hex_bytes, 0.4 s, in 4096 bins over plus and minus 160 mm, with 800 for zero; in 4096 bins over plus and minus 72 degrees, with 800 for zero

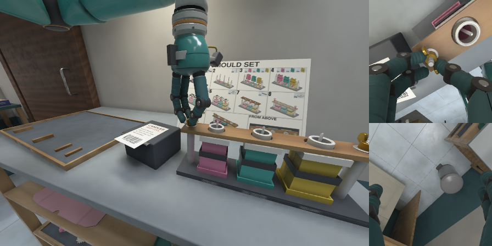R 400 -96 -138, 0 100 0, -42 0 91, 126, tips 0 -75 146, 12 74 147, -12 74 147. L 10 88 255, 1 100 0, 51 -1 -86, 9, tips 0 14 145, 12 -13 145, -12 -9 144. Base. Head 40 22. Camera 220, 0 37 93, 100 0 0

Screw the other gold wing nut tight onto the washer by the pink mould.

8008008008008008000008008008008008008008008008008067D68027F57FDBC8E848008288098007DF80A8007D1814800800800800800
